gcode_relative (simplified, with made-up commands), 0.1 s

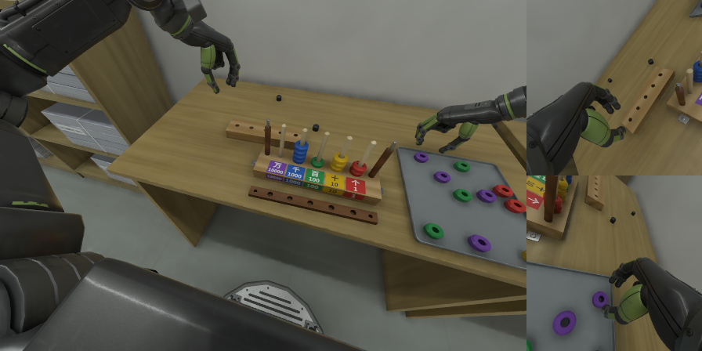R 616 -321 865, 0 2 -100, 42 91 1, 41, tips 15 19 124, 24 75 125, 7 75 125, -10 40 66, -21 39 60. L 516 252 1001, 2 -2 -100, -91 42 -3, 32, tips 15 -23 124, 24 -70 125, 6 -71 126, -10 -40 66, -21 -40 59. Base. Camera 95 22 1225, 60 18 -78, 29 -96 0

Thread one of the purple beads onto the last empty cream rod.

T1 G91 G1 X-0.4 Y-0.3 Z-3.6 A0.0 B0.0 C0.0 S41.6
